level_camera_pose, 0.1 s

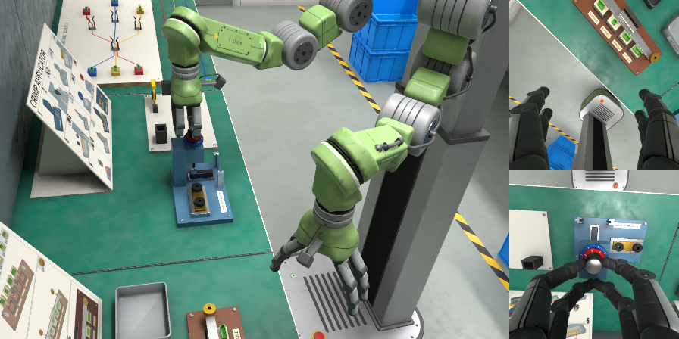R -114 712 1023, 0 100 0, 28 0 -96, 21, tips 17 -18 145, 18 18 146, -18 4 146, -18 -6 146. L 155 684 568, 0 100 0, -82 0 57, 126, tips 18 74 147, 18 -74 147, -18 -74 147, -18 74 147. Base. Camera 1681, 4 62 78, 100 -7 0
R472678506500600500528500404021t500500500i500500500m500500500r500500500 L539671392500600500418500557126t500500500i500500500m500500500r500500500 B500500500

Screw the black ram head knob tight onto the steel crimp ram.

R471678506500600500517500401005t501525488i498463479m500463472r500538473
